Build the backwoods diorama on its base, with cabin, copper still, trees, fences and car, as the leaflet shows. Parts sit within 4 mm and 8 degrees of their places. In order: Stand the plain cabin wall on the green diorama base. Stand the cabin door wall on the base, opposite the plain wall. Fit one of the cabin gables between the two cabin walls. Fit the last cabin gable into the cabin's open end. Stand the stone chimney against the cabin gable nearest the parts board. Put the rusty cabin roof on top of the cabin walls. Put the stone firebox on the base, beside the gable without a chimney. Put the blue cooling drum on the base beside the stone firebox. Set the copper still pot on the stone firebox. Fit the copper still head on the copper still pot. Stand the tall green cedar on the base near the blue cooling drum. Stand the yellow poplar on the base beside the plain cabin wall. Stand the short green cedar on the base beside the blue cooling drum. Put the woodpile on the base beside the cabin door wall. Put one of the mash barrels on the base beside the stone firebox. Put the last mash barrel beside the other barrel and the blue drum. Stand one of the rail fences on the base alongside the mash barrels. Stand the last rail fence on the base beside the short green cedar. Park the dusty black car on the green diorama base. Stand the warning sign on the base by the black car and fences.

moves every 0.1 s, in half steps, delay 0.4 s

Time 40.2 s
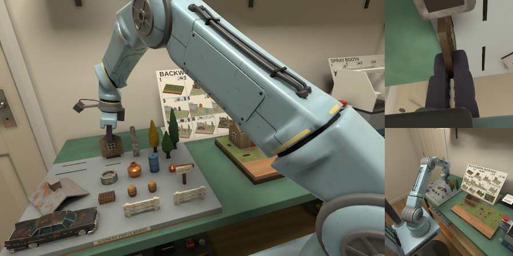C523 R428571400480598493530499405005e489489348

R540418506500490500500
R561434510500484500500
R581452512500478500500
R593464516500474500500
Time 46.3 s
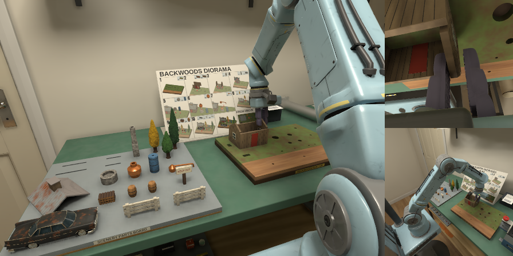C523 R557572420506598480595501533014e555476363

R439454488500476500500
R423466487502468500500
R414474483502464500500
R416480483502464500500
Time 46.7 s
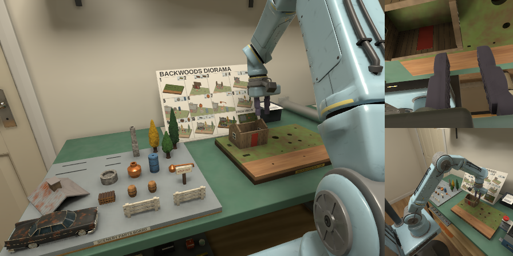C523 R554560420507598480593501536029e554472359

R411484484500464502500
R414484483500464502500
R412482482502462502500
R415482485502464502500
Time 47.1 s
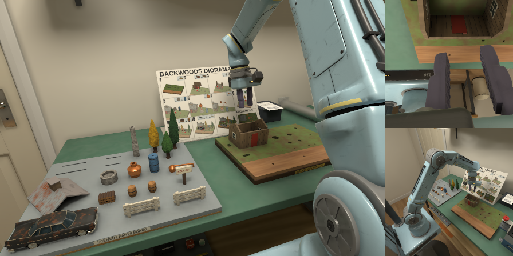C523 R537553416511598484582500557029e548467354

R413484485502464502500
R411484484502464502500
R412482482500464500500
R412484482500464500500
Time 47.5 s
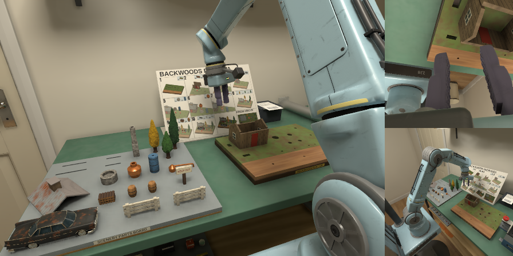C523 R518549413514598488563501578029e541465351

R411484484502464502500
R413486485502464502500
R411492484500462502500
R412504482500464502500
